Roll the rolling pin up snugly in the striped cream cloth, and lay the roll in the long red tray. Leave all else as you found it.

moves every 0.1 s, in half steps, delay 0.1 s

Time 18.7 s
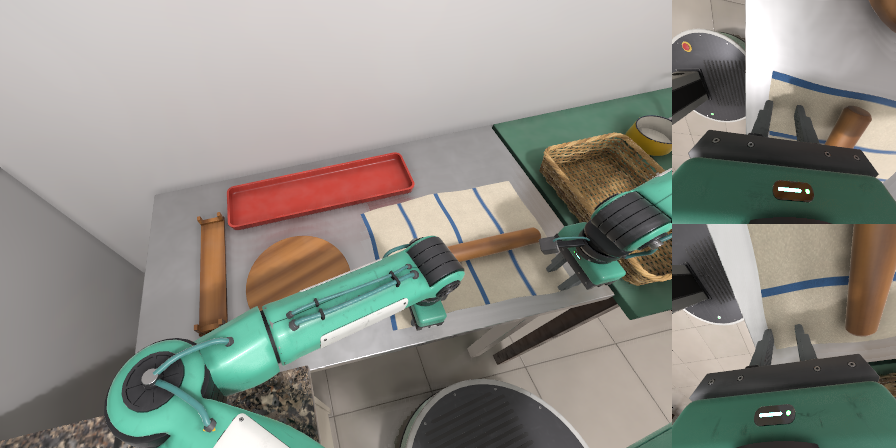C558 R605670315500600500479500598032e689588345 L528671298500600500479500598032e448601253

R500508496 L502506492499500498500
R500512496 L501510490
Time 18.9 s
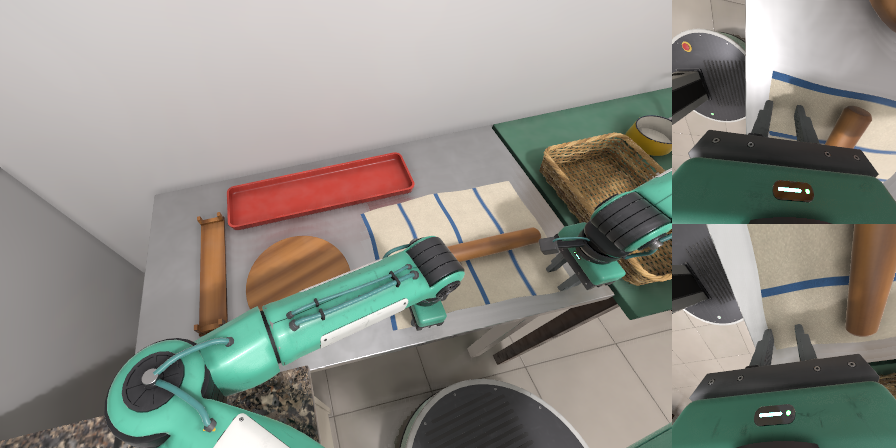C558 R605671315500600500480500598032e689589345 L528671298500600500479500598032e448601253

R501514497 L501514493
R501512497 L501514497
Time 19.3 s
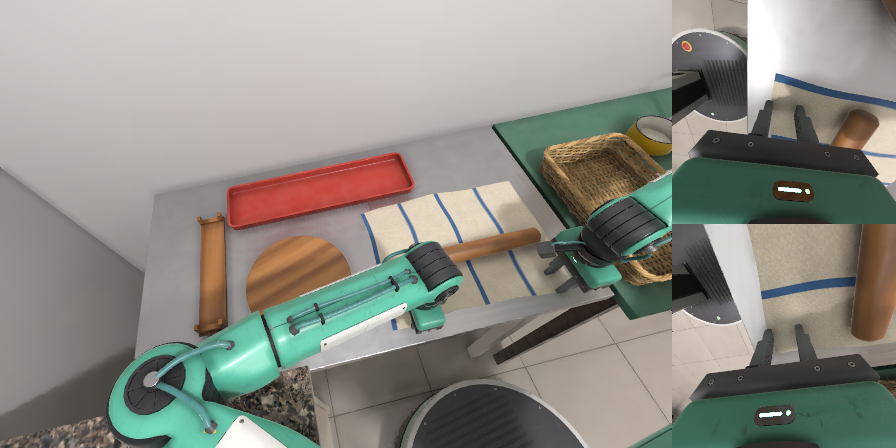C558 R605673315500600500479500598032e688590345 L528673297500600500479500598032e448603253

hold
hold
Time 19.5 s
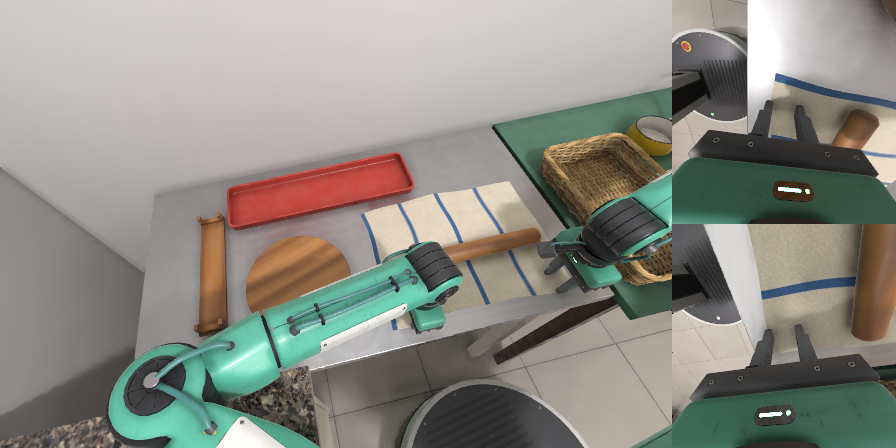C558 R605673315500600500479500598032e688590345 L528673297500600500479500598032e448603253

R500506500499498498492 L501510497500500500491
R501504497 L501508497500498500500
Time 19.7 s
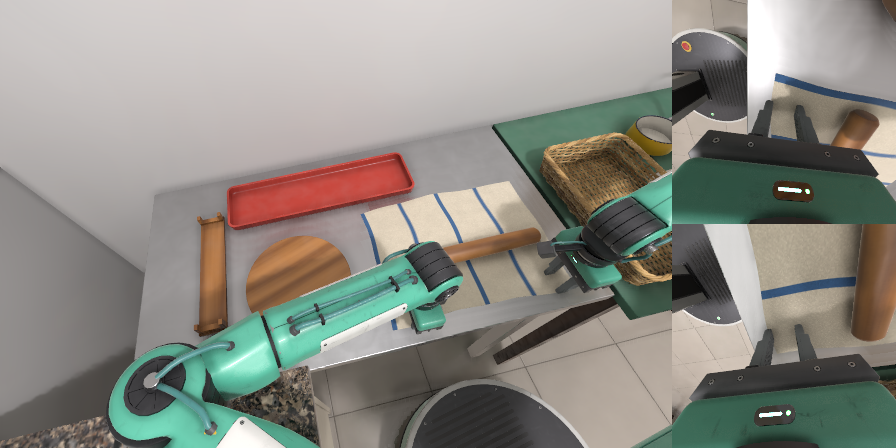C558 R605673315500600500479500598032e688591345 L528673297500600500479500598030e448603253

R501504497497498499490 L499504498500498500492
R502502499497500499492
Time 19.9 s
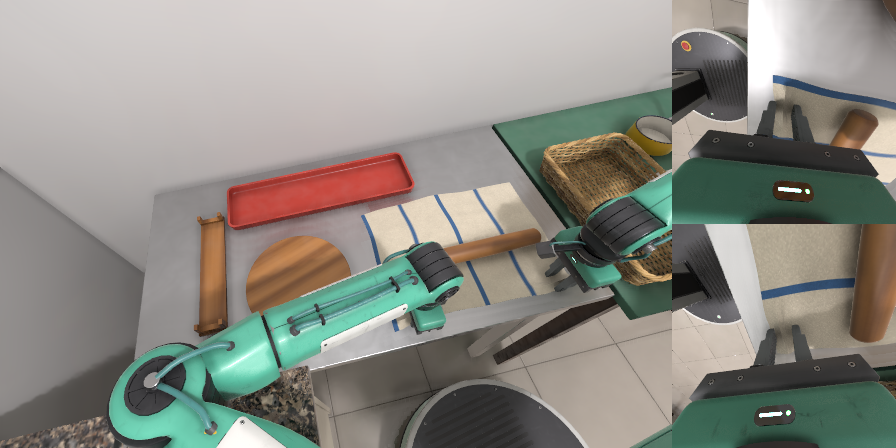C558 R605673315500600499478501598021e688590345 L528673297500600500479500598015e448603253

R502502499500502500490 L501504497500500500493
R501502497500500500493 L501502497
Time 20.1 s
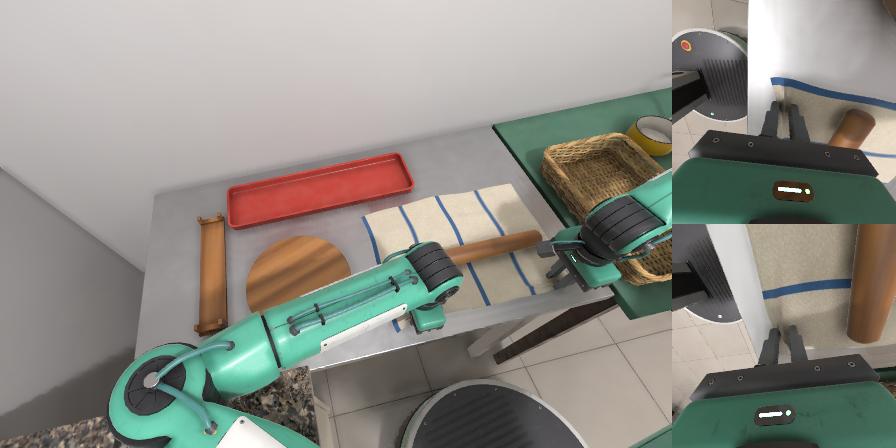C558 R605673315500600499479501598011e688591345 L528673297500600500479500598007e448603253

R501502497500500500494 L501502497500500500495
hold
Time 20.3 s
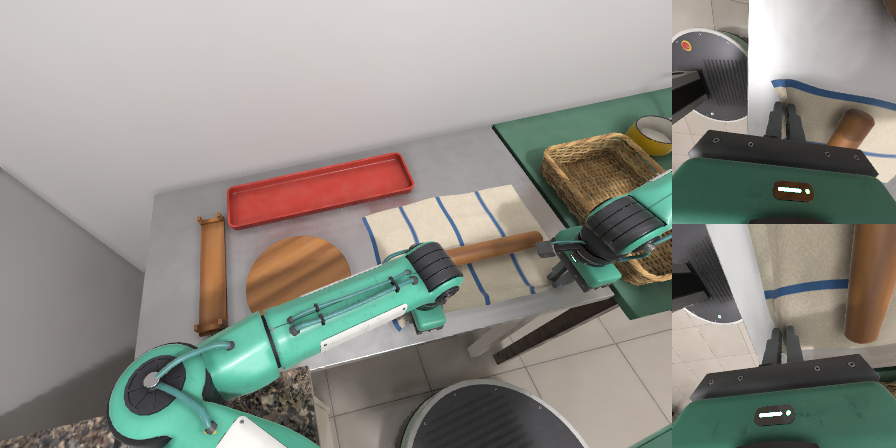C558 R605673315500600499478501598003e688591345 L528673297500600500479500598002e448603253

R502504499
L499504498
R502504492 L501504493
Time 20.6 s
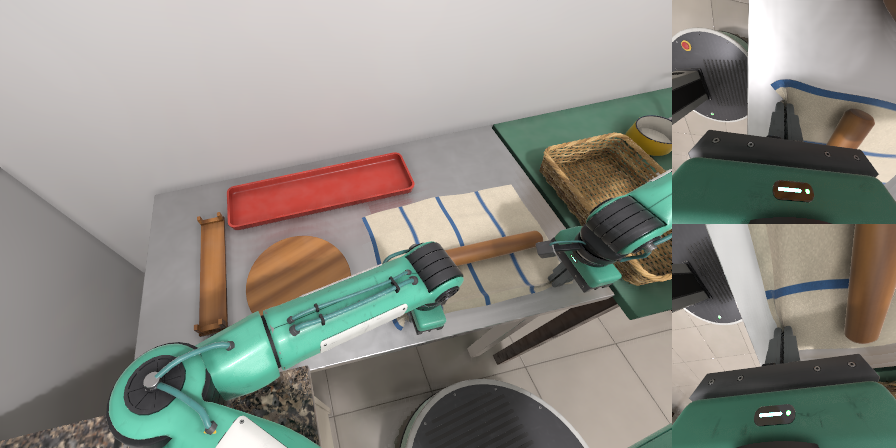C558 R605673315500600499479501598003e688591345 L528673297500600500479500598002e448603253

R504502482 L504504482
R506504474 L505504472498502501500
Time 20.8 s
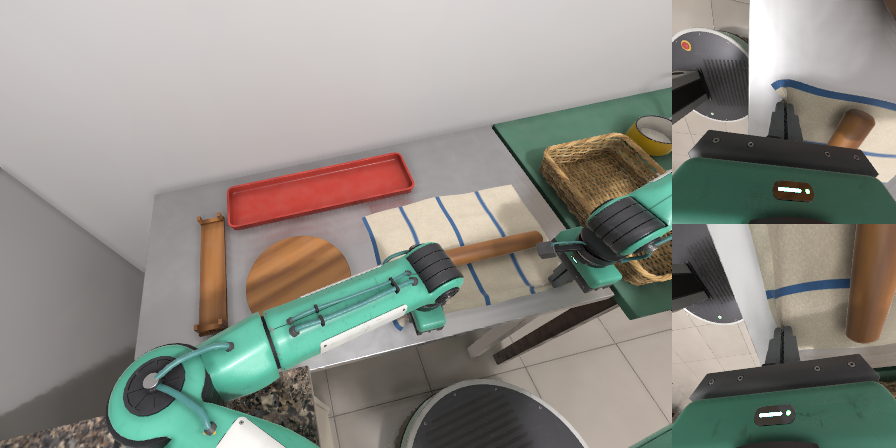C558 R606673314500600499479501598003e688591345 L528673297500600500479500598002e448603252

R507504471 L506504469
R507504476 L505504475
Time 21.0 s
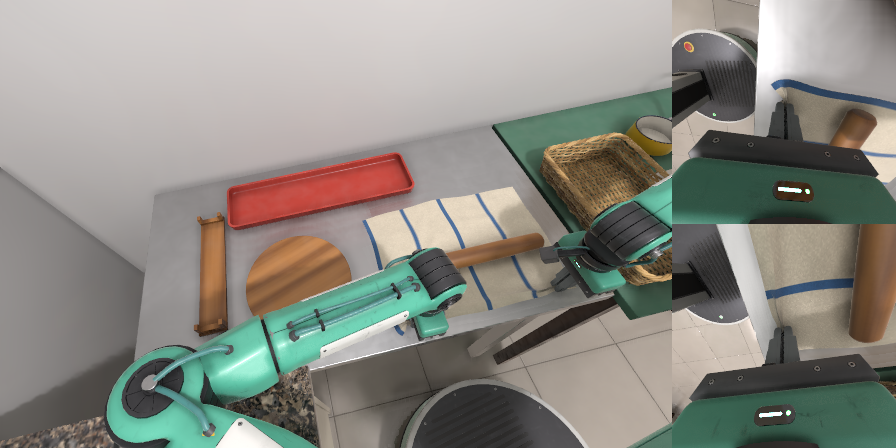C558 R606673311500600499479501598003e688591345 L529673294500600500479500598002e447603252

hold
L502504495
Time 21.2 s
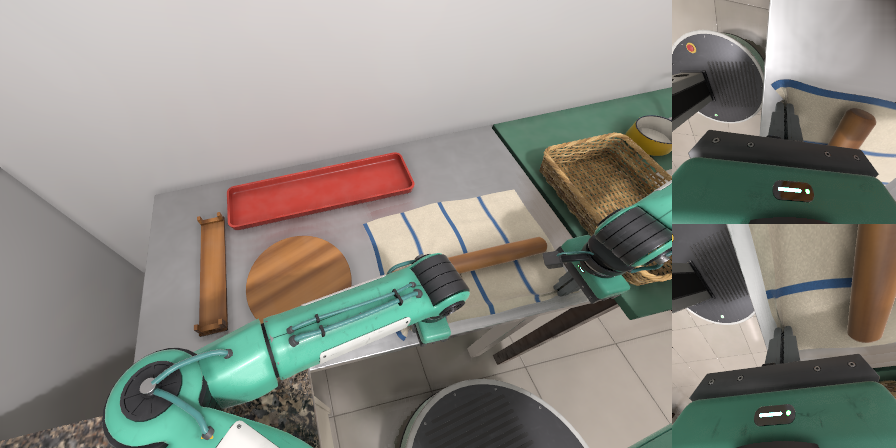C558 R607673309500600499479501598003e688592345 L529673292500600500479500598002e447603251

hold
hold
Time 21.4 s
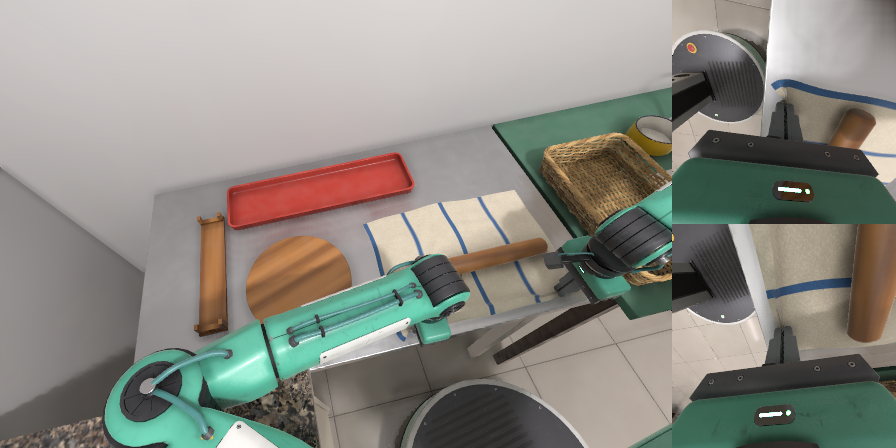C558 R607673309500600499479501598003e688592345 L529673292500600500479500598002e447603251

R501488502500496500500 L500488500500496500500
R500470509502494499500 L497470506500492500500
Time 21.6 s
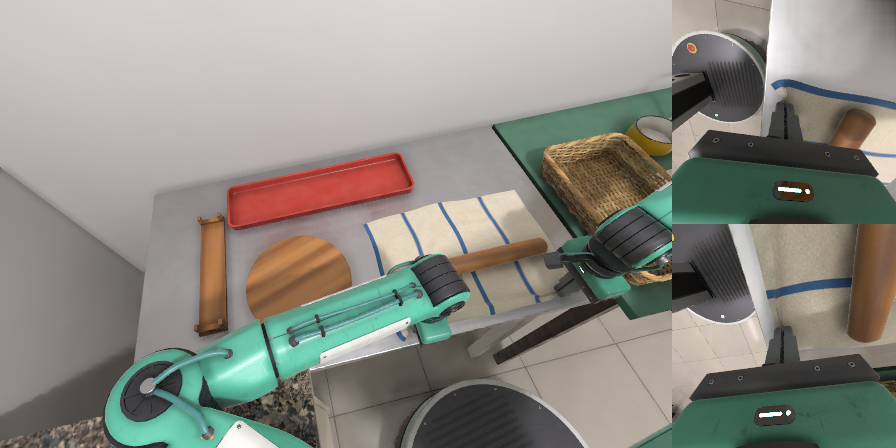C558 R607673309500600499478501598003e688592345 L529673292500600500479500598002e447603251

R495448525 L493448524
R489434542 L488434541
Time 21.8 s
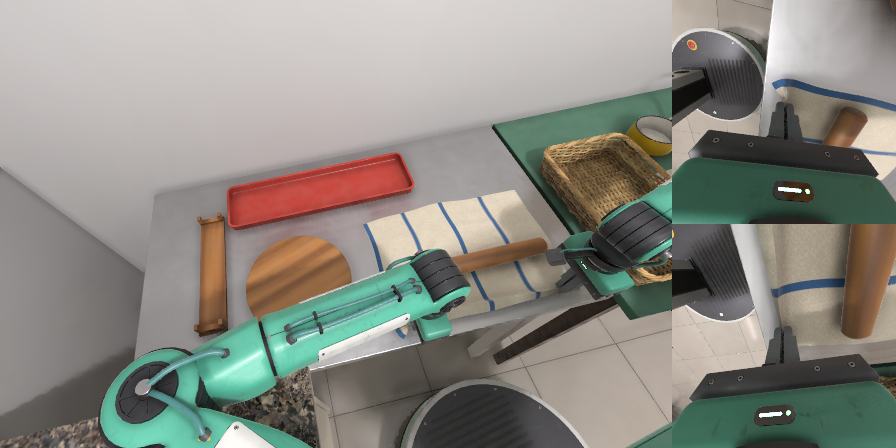C558 R606669311500600500476500597003e688590345 L528669293500600500476500597002e447602251

R487440559500498500500 L486440555
R483452570e507470492 L483452566
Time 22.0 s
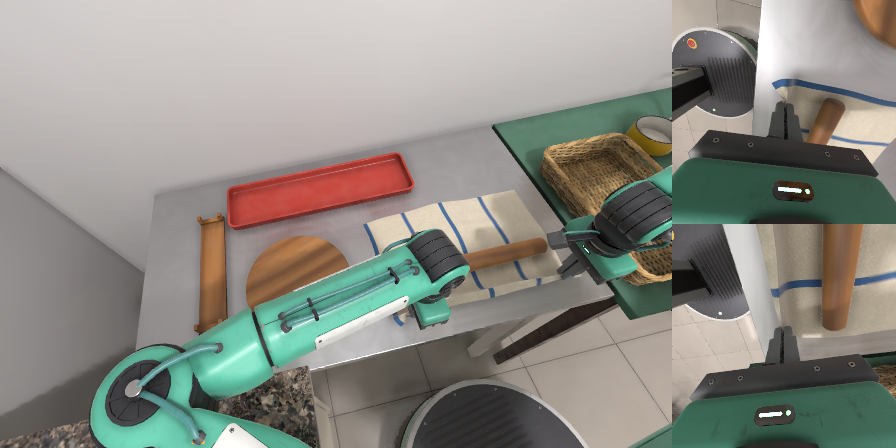C558 R605662316500600500476500597003e690586344 L527662298500600500476500597002e447598252

R481468578e503478496 L481468574
R479484579 L479486575
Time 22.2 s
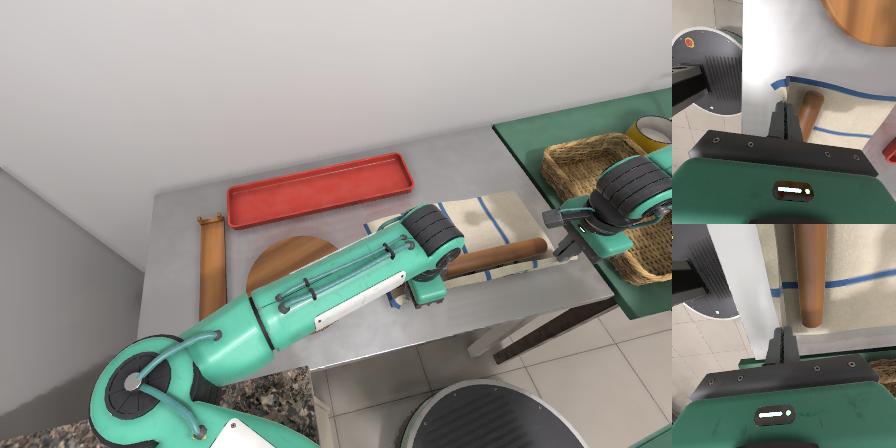C558 R603658324500600500475500597003e691583343 L525657306500600499476501597002e448596254

R480504572 L483504570e514498526
R483518561 L485518560e517506527
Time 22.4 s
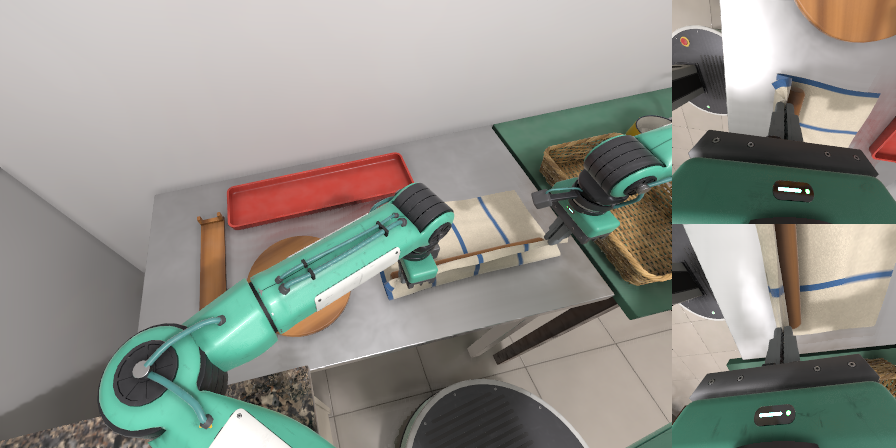C558 R601657333500600499475501597003e691582343 L523657314500600499476501597002e450595256

R490526544 L490526544e510512519
R494526526503500501530 L494526526502500499530e507512512
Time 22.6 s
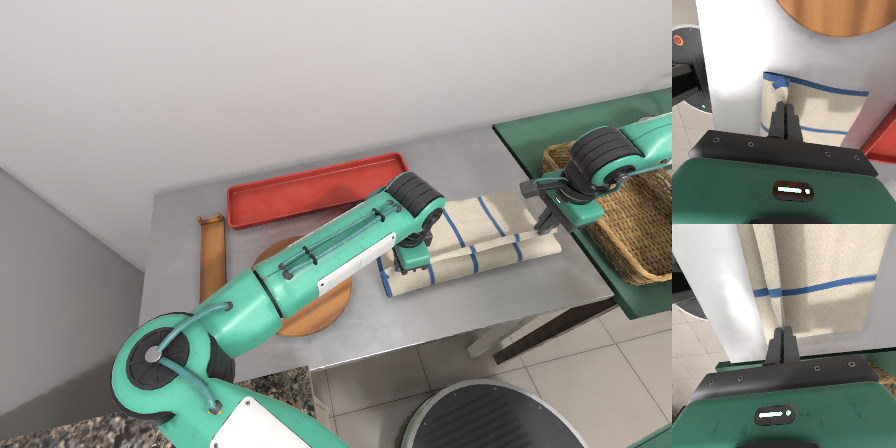C558 R599659339500600499475501597003e689582344 L522659320500600499476501597002e451595259

R497514511 L497514511e506508506
R499504503 L498504501
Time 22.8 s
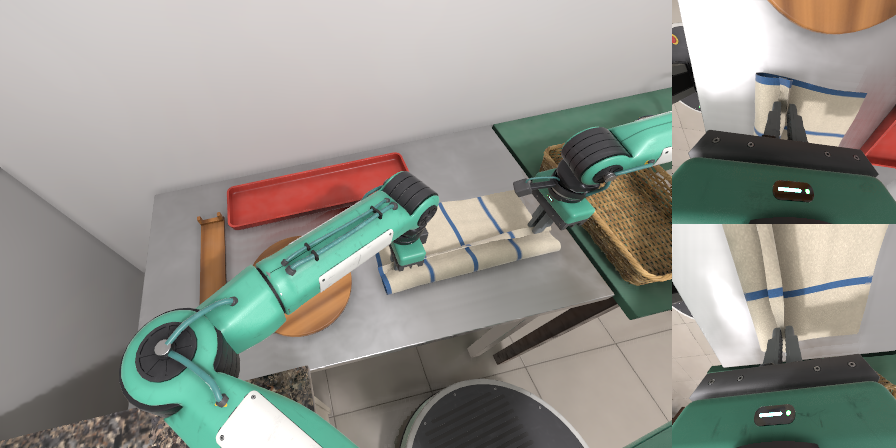C558 R599662342500600500475500597017e689584344 L521662323501600499476501597021e452597260

R501498497500500500500
R500500500 L500500500
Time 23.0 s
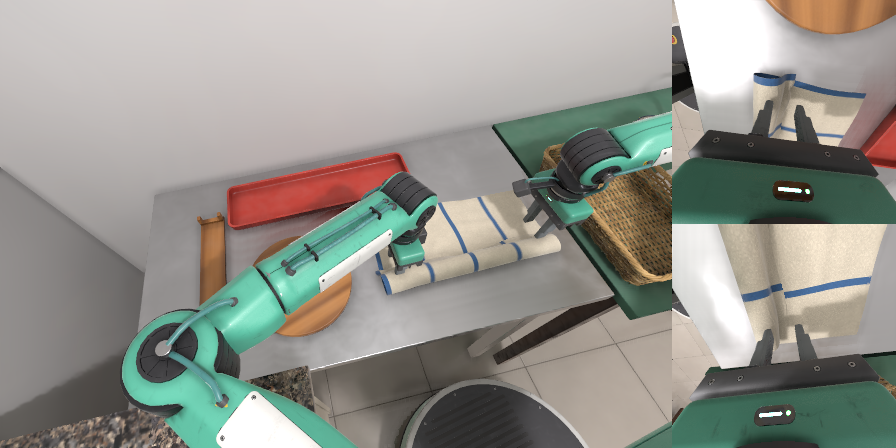C558 R599662342500600500475500597033e689584344 L521662323501600500476500597032e452597260

R496504514 L498504513
R492508527 L495508528
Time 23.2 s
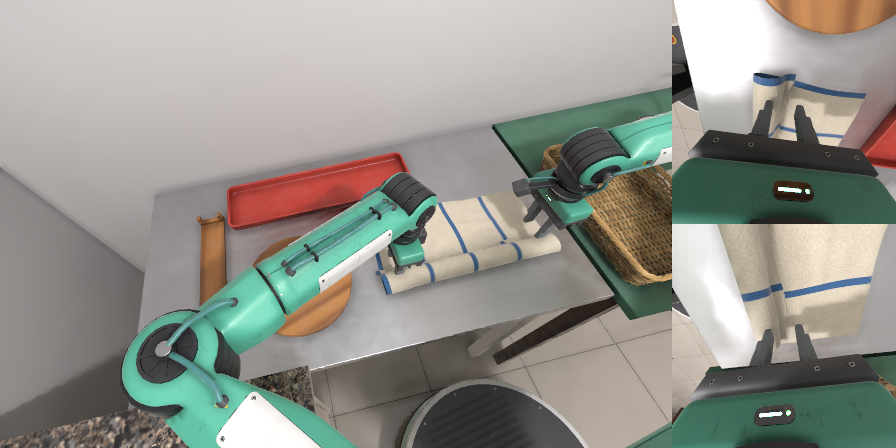C558 R599662342500600500475500597033e688585344 L521662323501600500476500597032e452597260

R486502533 L497502536
R480492527 L504492532
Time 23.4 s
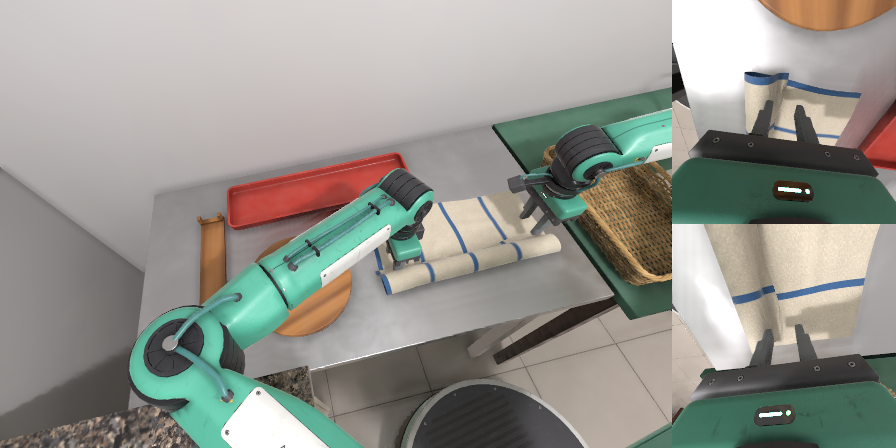C558 R598664346500600500475500597033e688585345 L520663327501600500476501597032e453598262

R478478496 L528478510
R476472463500500500480 L552472483501498502480
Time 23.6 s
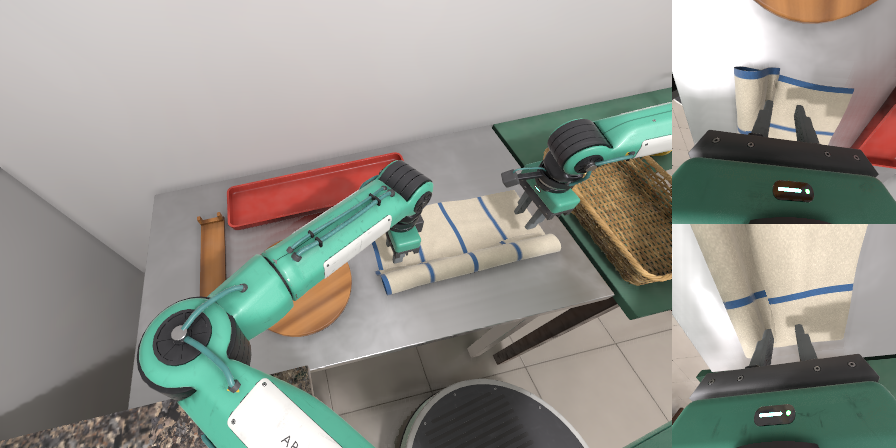C558 R595662348500600500475500597033e686585345 L521662330501600500476501597032e455598264

R468480436e460482510 L578480463
R463494427 L586494458500500500500
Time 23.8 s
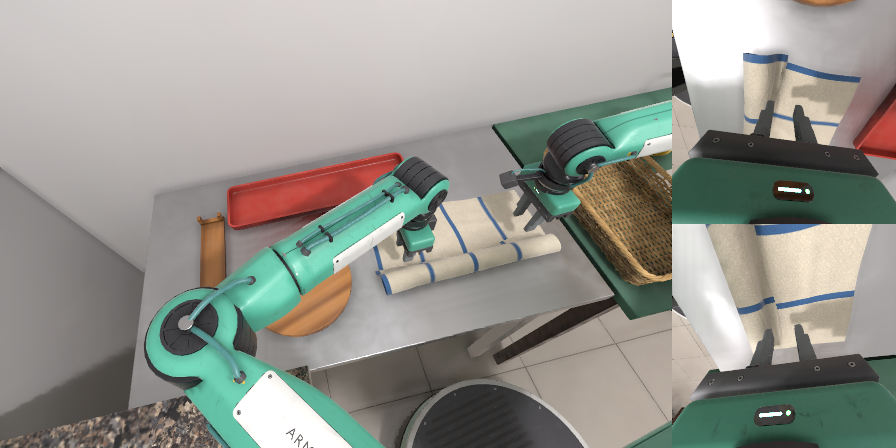C558 R592659343500600500475500597020e683584346 L528659327500600500475500597017e457596267

R463504440 L577504470
R468510462 L558508485
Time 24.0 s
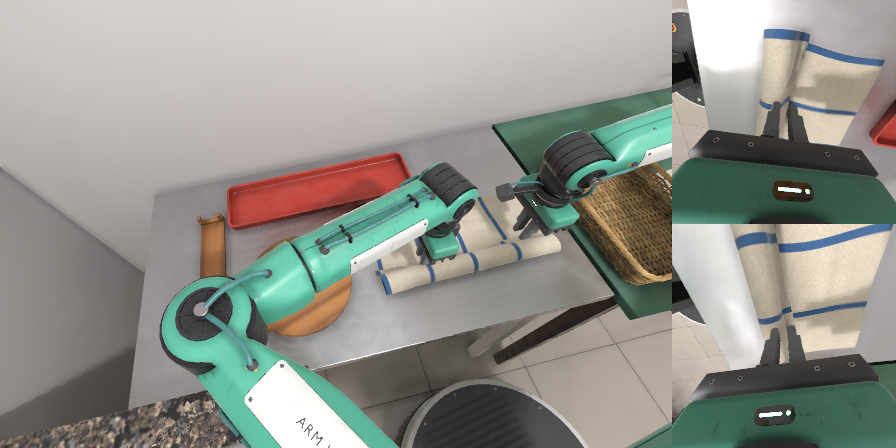C558 R588659336500600500475500597013e678582347 L537659323500600500476500597012e460596270

R481508481 L533506494e518500520
L512502496
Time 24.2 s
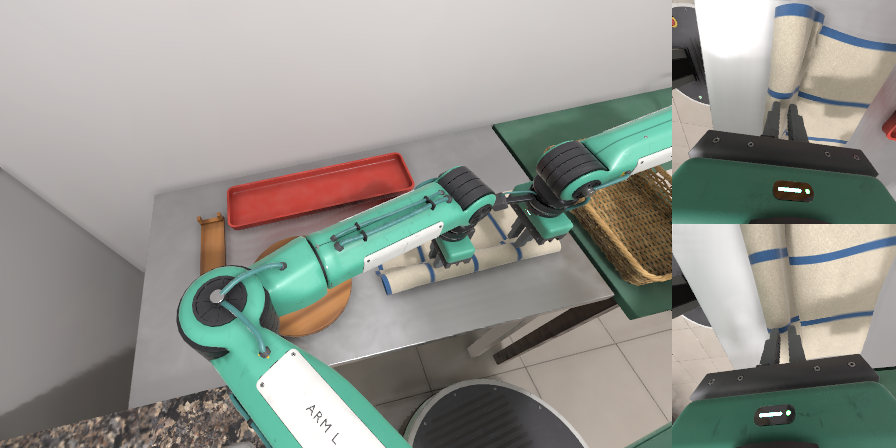C558 R585661333500600500475500597013e674582349 L542660322500600500476500597012e463597274

hold
hold
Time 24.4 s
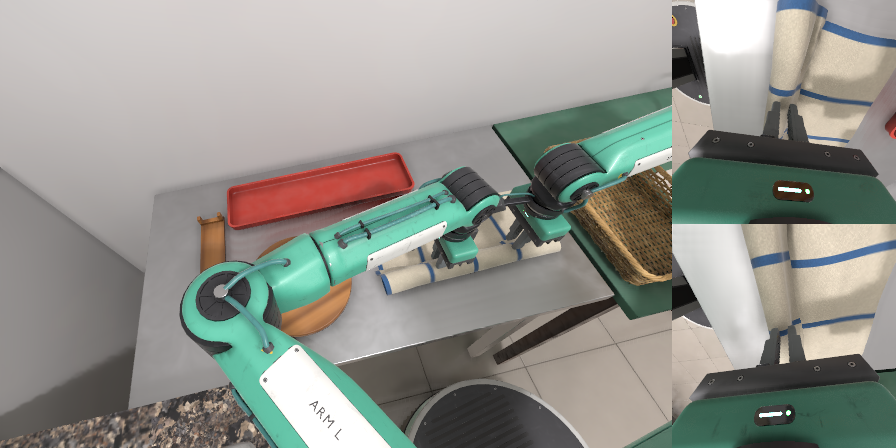C558 R585661333500600500475500597013e673583349 L543660322500600500476500597012e464596275

hold
hold
L502506487
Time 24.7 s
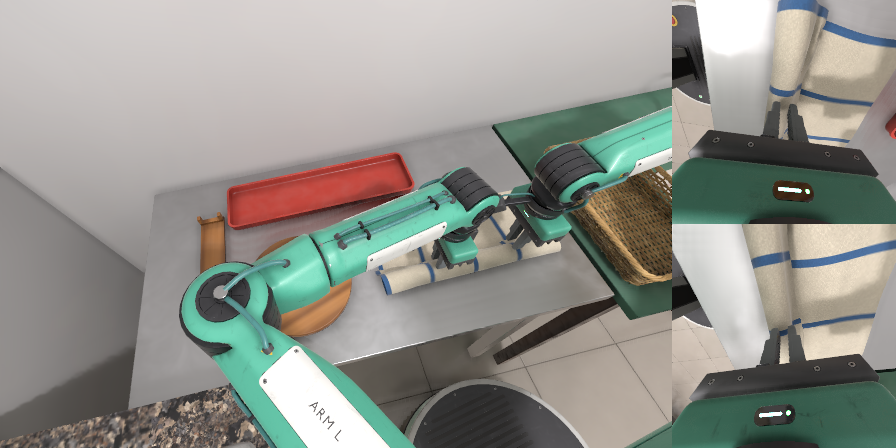C558 R585661332500600500475500597013e673583349 L543660322500600500476500597012e464597275

R501498497503502501500 L505514479
R500498500 L504518482
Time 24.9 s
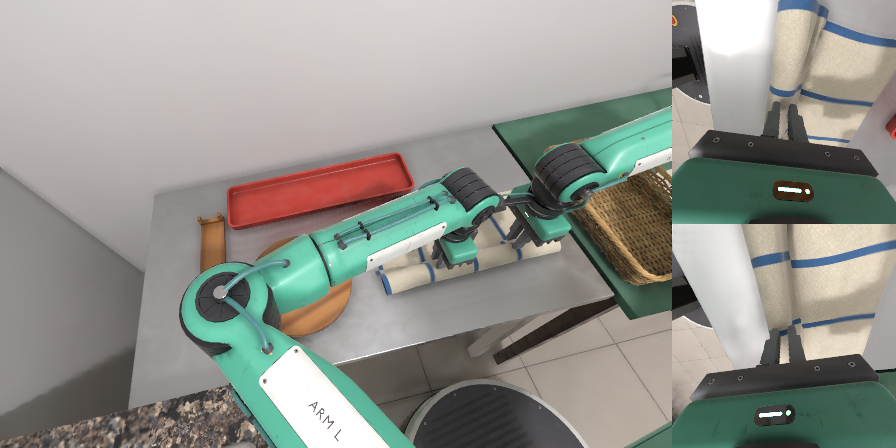C558 R585661333500600500475500597013e673583349 L543661321500600500476500597012e463597274

R499498503 L502516495
R497500504 L497510511
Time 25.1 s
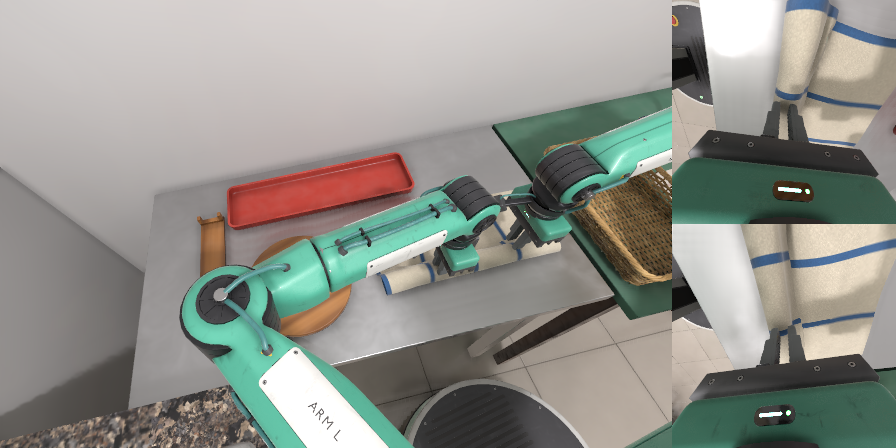C558 R585661333500600501476499597013e673583349 L544663320500600500476500597012e463598274

R498502501 L494510526
R502510487 L489508542
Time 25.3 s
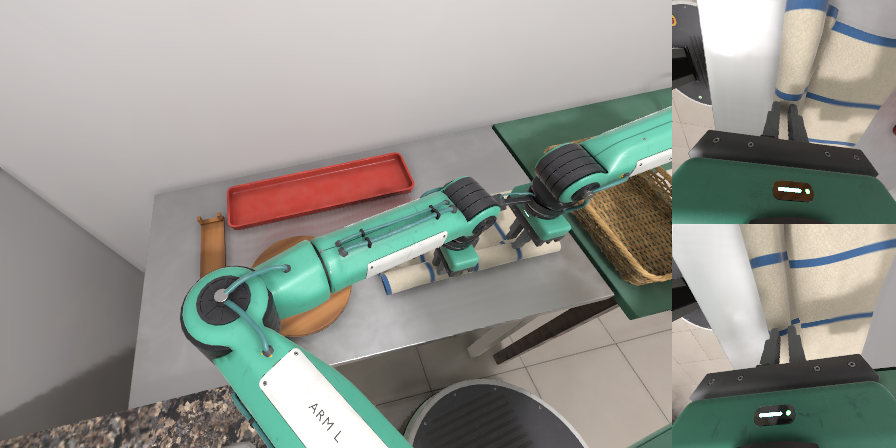C558 R585661333500600501476499597013e673583349 L543663320500600500476500597012e463598274

R506514481 L486506551
R499514503 L485502556
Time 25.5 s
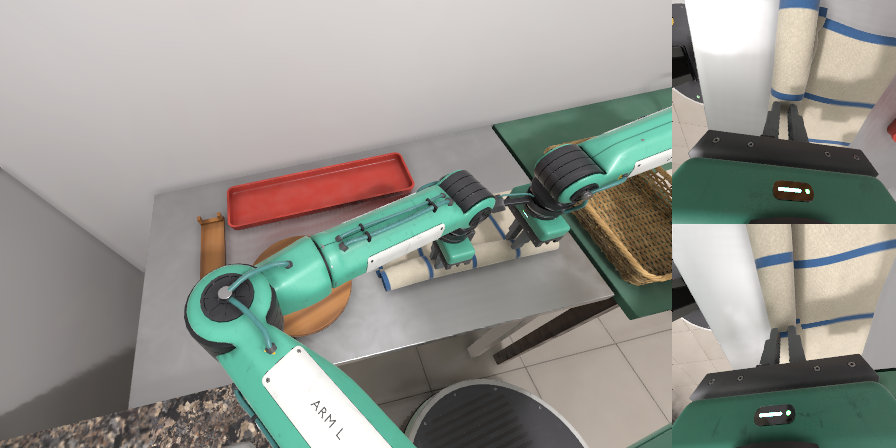C558 R585662332500600501476499597013e673583349 L542663325500600500476500597012e464598275

R490512537 L486498551
R486508555 L493490522
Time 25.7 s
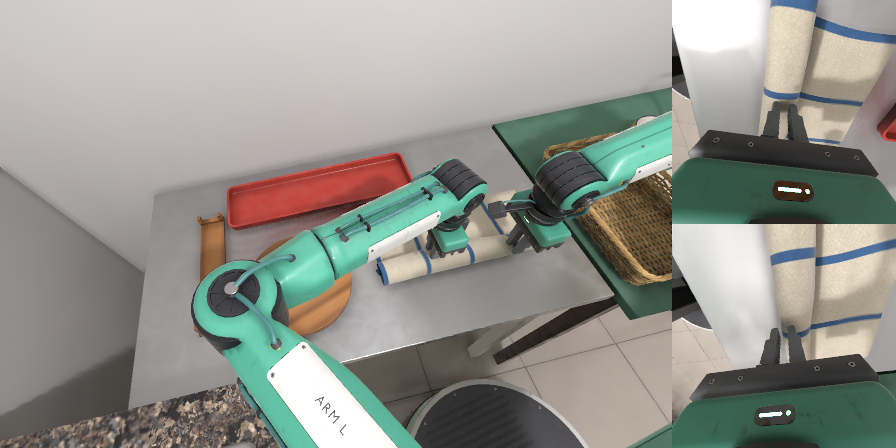C558 R585663332500600501476499597013e672584349 L541663331500600499476501597012e466599277

R486508558 L502484487e496484497
R485508556 L506492469503500501500e491488491
